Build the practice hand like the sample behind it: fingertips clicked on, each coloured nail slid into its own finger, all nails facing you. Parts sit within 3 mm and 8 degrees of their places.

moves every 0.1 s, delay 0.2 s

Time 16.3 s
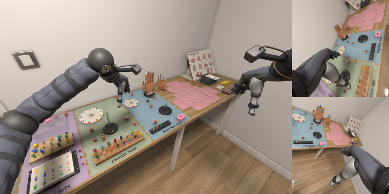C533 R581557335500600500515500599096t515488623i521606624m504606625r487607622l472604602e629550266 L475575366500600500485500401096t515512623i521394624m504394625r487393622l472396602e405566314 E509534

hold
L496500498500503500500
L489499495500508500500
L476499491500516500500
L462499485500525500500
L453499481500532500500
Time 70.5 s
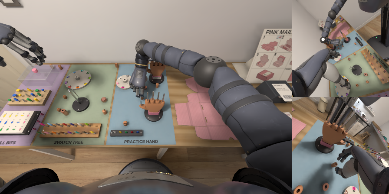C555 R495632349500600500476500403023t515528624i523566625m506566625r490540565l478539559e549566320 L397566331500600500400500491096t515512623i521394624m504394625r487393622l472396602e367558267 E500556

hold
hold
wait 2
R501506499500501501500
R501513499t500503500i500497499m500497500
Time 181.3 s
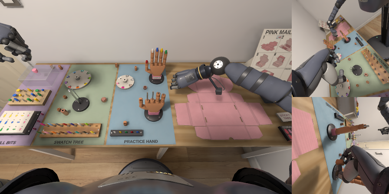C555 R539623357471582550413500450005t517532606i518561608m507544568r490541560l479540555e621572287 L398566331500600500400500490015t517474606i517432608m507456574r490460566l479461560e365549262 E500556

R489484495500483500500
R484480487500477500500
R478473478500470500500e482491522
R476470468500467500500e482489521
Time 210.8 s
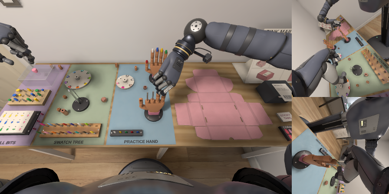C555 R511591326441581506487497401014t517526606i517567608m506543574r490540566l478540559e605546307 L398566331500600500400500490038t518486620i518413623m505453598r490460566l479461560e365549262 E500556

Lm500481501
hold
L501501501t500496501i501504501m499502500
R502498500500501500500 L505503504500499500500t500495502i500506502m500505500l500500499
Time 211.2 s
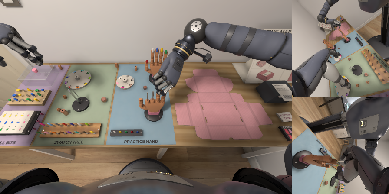C555 R511591326441581506487497401014t517526606i517567608m506543574r490540566l479539560e605546307 L398566331500600500400500490096t515512623i523395624m507397625r490460566l479461560e365549262 E500556

R506495500499502499500 L511506509500497500500t500493501i500506501m500502500l500499500
R517493500498508497500 L520512517499494500500t500494500i500505500m500504500l500500501
R530491501497514495500 L527517523500491500500t500492500i500507500m500509500l500500501
R545487502496521492500e534487468 L532518526500490500500t500491500m500511499
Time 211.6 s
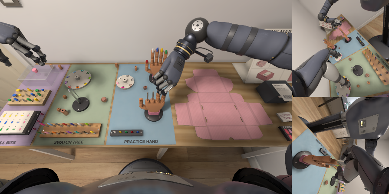C555 R512590326442581506485497401014t517526606i517567608m506543574r490540566l479539560e606546307 L400567333500600500401500488094t515508624i524400626m506398626r490460566l479461559e365549263 E500556

R555484502495526490500e538484459 L533518527500490500500i500507500m500511500
R559483502494529489500e536487455 L532519527501490500500t500495499i500510500m500505500
R560483503493529489500e531492455 L532520527501489500500t500490499i500510499m500508500
R560482504492529490500e525496458 L533520529501489500500t500489500i500510500m500506500
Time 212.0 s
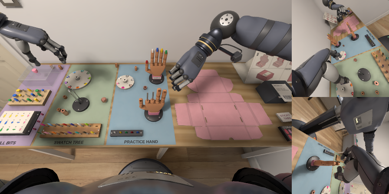C555 R530586327455588517456495410014t517526606i517567608m506543574r490540566l479539560e619542293 L412575344500600499403500475074t515497625i523408626m506409625r490460566l479461560e368552270 E500556

R561482505491529491500e521499460 L535522531500488500500t500490500i500511500m500508500
R562483506490529492500e516499465 L539524534500487500500t500499500i500501500
R562483505489529493500 L542526537501487500500t500496500i500502500r500500499l500500498
R561484506488529493500 L543526538501486500500t500499500i500504500m500503500r500500501l500500499
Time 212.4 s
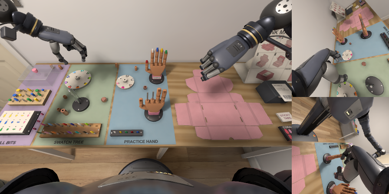C555 R561577330480596521418495443014t517526606i517567608m506543574r490540566l479539560e633539271 L429585359500600499410500456050t515485625i523423626m506419625r490460566l479461560e375556284 E500556

R560484506488529494500 L543527538501486500500t500490500i500510500m500511500r500500501
R557484506489527495500 L544528539501485500500t500499500i500501500m500502500r500500501
R550486505490524496500 L544528539501485500500t500494499i500502499m500503499r500499498l501500499e536507532
R536490504493517497500 L544527539501486500500t500496500i500504500m500505500r500499500l501500501e540506531
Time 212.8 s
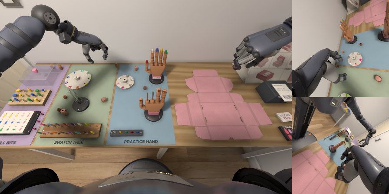C555 R585571331494599511402496479014t517526606i517567608m506543574r490540566l479539560e636540263 L445596373500600499419500441043t515483625i524427626m506424625r490460566l478461559e384559295 E500556

R522494503496510497500 L543526539501486500500t500496500i500505500m500505500e545507530
R509497502498505498500 L543528538501485500500t500497500i500504500m500504500r500500501l500500501e549507528
R502499501 L542528538501485501500i500501500e555508525
L537529534501487501500t500495499i500503499m500503499r500500498l500500498e555509520
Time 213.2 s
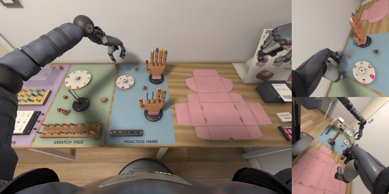C555 R602567333499600500400499507014t517526606i517567608m506543574r490540566l479539560e636540261 L464607390500600499434500425031t515477624i524431625m506430625r490459566l479461559e402563309 E500556

L531532527501490500500t499500500i500501500m501500500r500501500l500501500
L519533517501494500500t500496500i500502500m500502500r500500499l500500499
L507531508501497500500t500500501i500499501m500500501r500500501l500500501
L500524502t500497500i500501500m500502500r500500499l500499500
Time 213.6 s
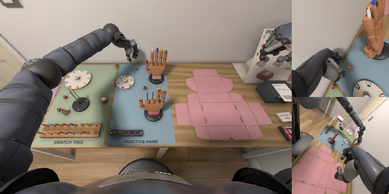C555 R602566333500600500400500508014t517526606i517567608m506543574r490540566l479539560e636540261 L481620405500600499449500414026t515473624i524433625m506432625r490460565l479461559e425567317 E500556

L498516500t500501500i500499500m500500501r500500501l500500501
L499509500m500499500
L500505500m500499500
hold
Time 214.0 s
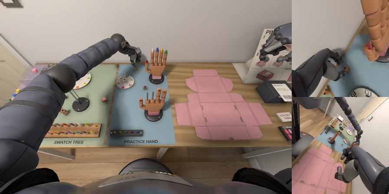C555 R602566333500600500400500508014t517526606i517567608m506543574r490540566l479539560e636540261 L483631407500600500451500413024t515472624i524434625m506433625r490460566l479461559e431572317 E500556

L500501500
hold
hold
hold
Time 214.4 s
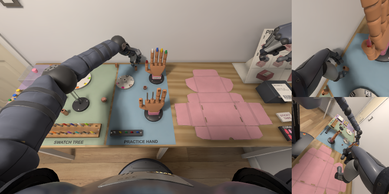C555 R602566333500600500400500508014t517526606i517567608m506543574r490540566l479539560e636540261 L483632407500600500451500413026t515473624i524433625m506432625r490460566l478461560e432572317 E500556

L499506500
L498513501499499500500t500497500i500503500m500503500
L499516501t500496499i500502499m500502499r500500499l500500499
L500514500t500498500i500503500m500503500l501500500
L500508500t500497500m500501500
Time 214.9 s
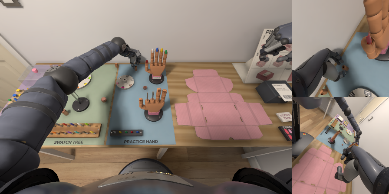C555 R602566333500600500400500508014t517526606i517567608m506543574r490540566l479539560e636540261 L482635407500600500451500413025t515473624i524433625m506433625r490460566l478461560e433573317 E500556

Lt500500501
Lt500498500m500502500
Lt500498500i500504500m500504500
Lt500495500i500505500m500505500
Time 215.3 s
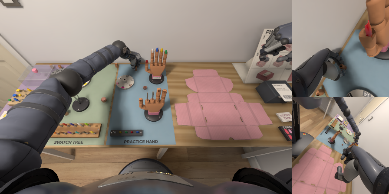C555 R602566333500600500400500508014t517526606i517567608m506543574r490540566l479539560e636540261 L483639407500600499452499413019t515470624i524436625m506435625r490460566l479461560e435575317 E500556

Li500505500m500505500
Lt500498500i500502500m500504500
Lt500497499i500502499m500501499l500500499
Lt500495498i499503499r500500497l500500498
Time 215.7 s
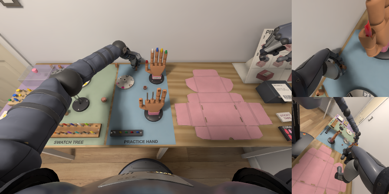C555 R602566333500600500400500508014t517526606i517567608m506543574r490540566l479539560e636540261 L483639407500600499452500413013t515467625i524439626m506440625r490460566l479461560e435575317 E500556

Lt500493498i499504499m500502499l500500497
Lr500500497
Lt501495499r500500497l500499498
Ll500499498
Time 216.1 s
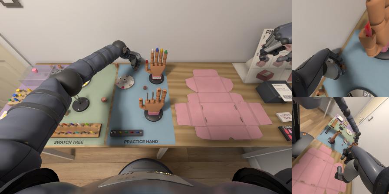C555 R602566333500600500400500508014t517526606i517567608m506543574r490540566l479539560e636540261 L483639407500600499452500413012t515466624i524440626m506440625r490460563l479461558e435575317 E500556

hold
L500499500t501494499i500504499r499499499l500499499
L500493500
L499484500t501494498r500499499l500500499
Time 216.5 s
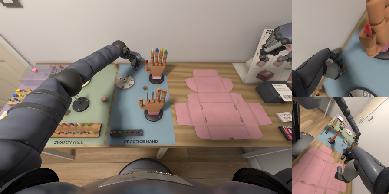C555 R602566333500600500400500508014t517526606i517567608m506543574r490540566l479539560e636540261 L483639407500600499452500413011t515467624i523440626m506441625r490460561l479460555e435575317 E500556

L499473499r500499499
L500466497e485482503
L504464488500498500500
L507466476500495500500
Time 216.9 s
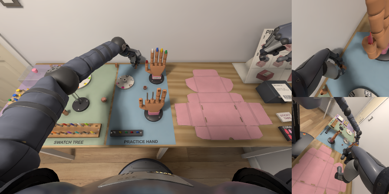C555 R602566333500600500400500508014t517526606i517567608m506543574r490540566l479539560e636540261 L482632407500600500452500413011t516466624i524440626m506441625r490459560l478460554e432573317 E500556

L511468462500493500500
L514470450500491500500
L516472444500490500500
L517474443499490500500e483486496
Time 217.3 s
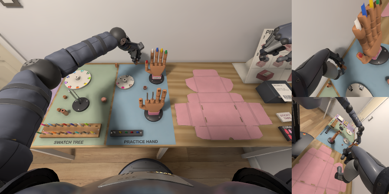C555 R602566333500600500400500508014t517526606i517567608m506543574r490540566l479539560e636540261 L486618397500600500457500410011t516466624i524440626m506441625r490458559l478460554e420565316 E500556

L518474443499490500500
L518475443499490500500
L517475443499490500500
L517474443499490501500
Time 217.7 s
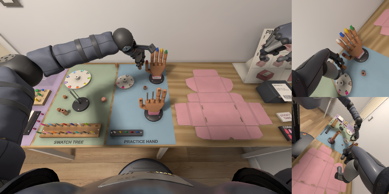C555 R602566333500600500400500508014t517526606i517567608m506543574r490540566l479539560e636540261 L493606373500600501471501404011t516466624i524440626m506441625r490458559l478460554e412560314 E500556

L518474443499489501500e520486509
L518475443499490500500e524484510
Re500497498 L517476446499491500500e528477510
L515478452498491501500e530464508
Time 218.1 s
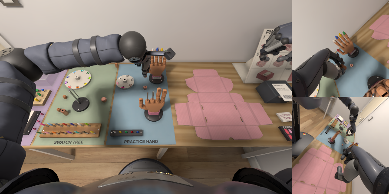C555 R602566333500600500400500508014t517526606i517567608m506543574r490540566l479539560e636540261 L500595348500600501487501401011t516466624i524440626m506441625r490458559l478460554e416556316 E500556

L511484464499493501500i499505498e524463505
L507493476499496501500e516474502
L504500488e509483500
L502505496e504488499
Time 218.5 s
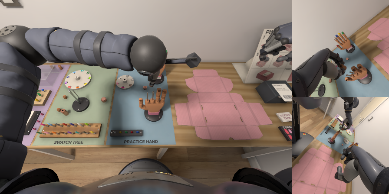C555 R602566333500600500400500508014t517526606i517567608m506543574r490540566l479539560e636539261 L506586328500600501500501400010t516466624i524441626m506441625r490458559l478460554e427543320 E500556

L501506500e501492499
L500503500e500493499
R500499499 L500501500e498492499
Le500490498
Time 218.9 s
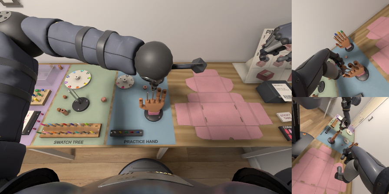C555 R602566333500600500400500508014t517526606i517567608m506543574r490540566l479539560e636539260 L507587325500600500501500400010t516466624i524441625m506441625r490458559l478460554e429537319 E500556

hold
hold
hold
L500504500501500500500
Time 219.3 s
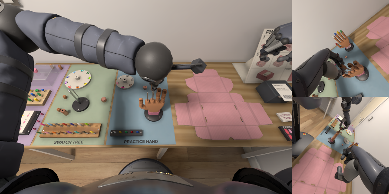C555 R602566333500600500400500508014t517526606i517567608m506543574r490540566l479539560e636539260 L507587325500600500501500400010t516466624i524441625m506441625r490458559l478460554e429534319 E500556

L500507500503500501500
L500509500
L500511500
L500516500
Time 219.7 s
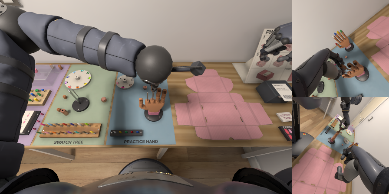C555 R602566333500600500400500508014t517526606i517567608m506543574r490540566l479539560e636539260 L507589325499600502501502400010t516466624i524441625m506441625r490458559l478460554e430534319 E500556

L499522499
L499526500
L500525500
L500520500e503508501
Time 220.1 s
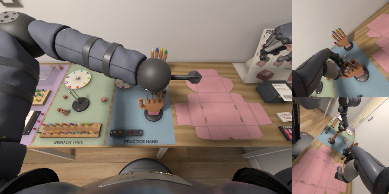C555 R602566333500600500400500508014t517526606i517567608m506543574r490540566l479539560e636539260 L507596325499600503501503400010t516466624i524441625m506441625r490458559l478460554e430538320 E500556

L500514500
L500507500
hold
hold
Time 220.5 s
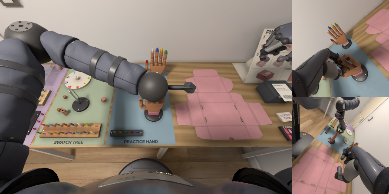C555 R602566333500600500400500508014t517526606i517567608m506543574r490540566l479539560e636539260 L507605325499600503501503400010t516466624i524441625m506441625r490458559l478460554e431543320 E500556

hold
Lt500497500i499502500m500501500
Lt499500500i500501500m500501500
Lt500501500i500499500m500498500
Lt500503500i500497500m500497500
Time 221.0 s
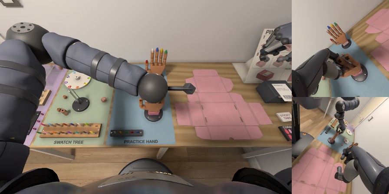C555 R602566333500600500400500508014t517526606i517567608m506543574r490540566l479539560e636539260 L507605325499600503501503400011t516467625i524440626m506441625r490458559l478460554e431543320 E500556

Lt500504500i500496500m500495500
Li500496500
Lt500502500i500497500m500497500r500500502l500500502
Lr500502503l500501504
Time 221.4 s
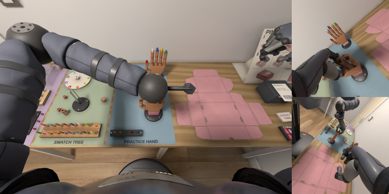C555 R602566333500600500400500508014t517526606i517567608m506543574r490540566l479539560e636539260 L507605325499600503501503400018t515470624i524437626m506437625r490458559l478460554e431543320 E500556

Lm500499500r500502504
Ll501501503
L500496500r500500502l501500502
L500489500r500500502
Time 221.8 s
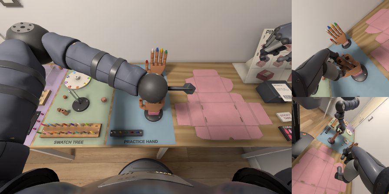C555 R602566333500600500400500508014t517526606i517567608m506543574r490540566l479539560e636539260 L507605325499600503501503400021t515471624i524435626m507435625r490460563l478461557e431543320 E500556

L500480500
L499473499r500500502
L496475500499501500500
L492483501498503498500
